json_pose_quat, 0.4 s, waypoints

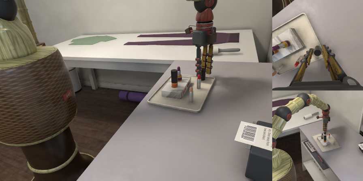R 780 167 48, 0 0 -100, 68 73 0, 38. Camera 671 -639 384, -22 86 -46, 98 18 -12
{"arm": {"position": [0.780, 0.167, 0.048], "rotation": [0.001, 0.366, 0.930, -0.002], "gripper": 0.038}}

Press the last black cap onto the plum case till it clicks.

{"arm": {"position": [0.780, 0.167, 0.046], "rotation": [0.003, 0.361, 0.933, -0.002], "gripper": 0.000}}
